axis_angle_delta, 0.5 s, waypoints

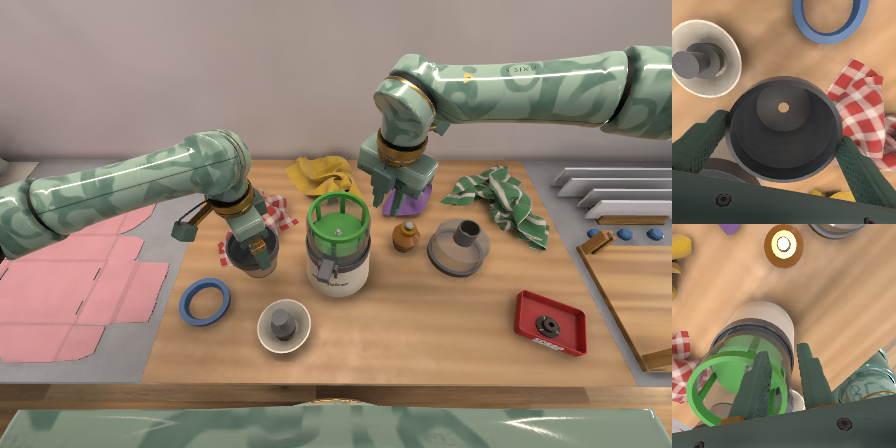R 451 -92 251, 0 0 -100, -63 -78 -1, 25. L 413 161 182, 1 0 -100, 82 58 1, 99. Base. Head 0 54. Camera 115 0 662, 58 0 -81, 0 -100 0

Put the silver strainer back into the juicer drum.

right position: 5.0 -6.0 -9.0; rotation: -0.03 -0.01 1.00 18.9; gripper: 2.9
left position: 1.0 -4.0 12.0; rotation: -0.87 0.46 -0.19 0.3; gripper: 9.4
base: 0.0 0.0 0.0
